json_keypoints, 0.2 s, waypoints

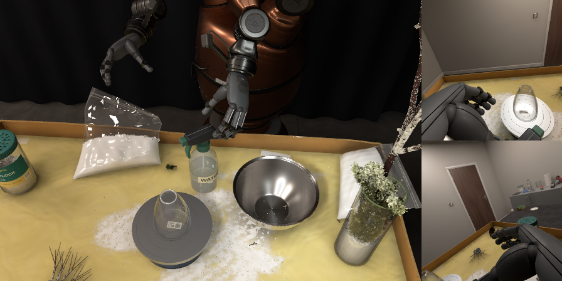R 548 125 269, 31 89 -33, 95 -32 3, 81, tips 13 -10 103, 18 88 104, 4 89 105, -11 89 102. L 492 365 249, 60 -21 -77, -33 -94 1, 62, tips 12 2 105, 18 -73 105, 4 -74 105, -11 -74 102. Camera 876 816 834, -44 -52 -73, -76 65 0
{"right": {"points": [510.8, 17.7, 308.3, 500.2, 140.7, 267.2, 595.6, 109.0, 270.6], "thumb": [13.1, -10.3, 103.1], "index": [17.8, 88.2, 104.1], "middle": [3.6, 88.6, 105.5], "ring": [-10.7, 88.7, 101.9]}, "left": {"points": [420.7, 390.2, 341.9, 478.6, 325.7, 249.2, 505.8, 403.6, 248.7], "thumb": [12.5, 1.7, 104.6], "index": [17.7, -73.0, 105.4], "middle": [3.5, -73.8, 105.1], "ring": [-10.7, -73.8, 102.2]}}

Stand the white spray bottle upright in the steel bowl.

{"right": {"points": [510.9, 17.7, 308.4, 500.4, 140.7, 267.3, 595.8, 108.9, 270.7], "thumb": [13.0, -10.8, 103.7], "index": [17.6, 88.9, 103.9], "middle": [3.5, 89.4, 105.1], "ring": [-10.6, 89.6, 102.5]}, "left": {"points": [389.9, 366.3, 333.0, 455.7, 311.0, 241.0, 473.7, 385.6, 241.0], "thumb": [12.4, -2.2, 104.9], "index": [17.7, -71.2, 105.4], "middle": [3.5, -71.9, 105.1], "ring": [-10.8, -72.1, 102.3]}}
